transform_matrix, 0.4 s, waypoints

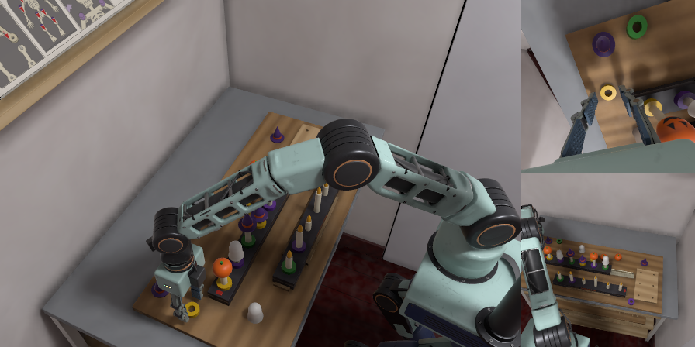R 514 381 55, 0 0 -100, 13 -99 0, 50. Base. Camera 90 715 1035, 38 -57 -73, -84 -54 -1
matrix: 0.992 0.130 0.000 0.514 0.130 -0.992 0.005 0.381 0.001 -0.005 -1.000 0.055; gripper: 0.050
base: 0.000 0.000 0.000

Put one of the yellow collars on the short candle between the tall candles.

matrix: 0.992 0.130 -0.001 0.514 0.130 -0.992 0.004 0.380 0.000 -0.004 -1.000 0.042
